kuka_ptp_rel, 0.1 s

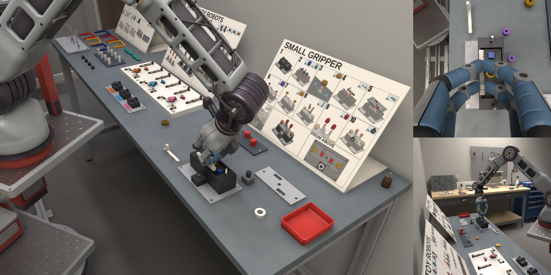R joints -8 41 96 22 68 -62, 748 159 97, -43 28 -86, 54 84 1, 0, tips 18 -3 146, 18 6 146, -18 8 146, -18 -9 146. Torso joints 439. Camera 1030 -471 619, -34 75 -56, 91 41 0

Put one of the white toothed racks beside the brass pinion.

PTP_REL {A1 -0.12, A2 0.49, A3 -0.19, A4 0.10, A5 -0.30, A6 -0.04}
GRIP(0.1)
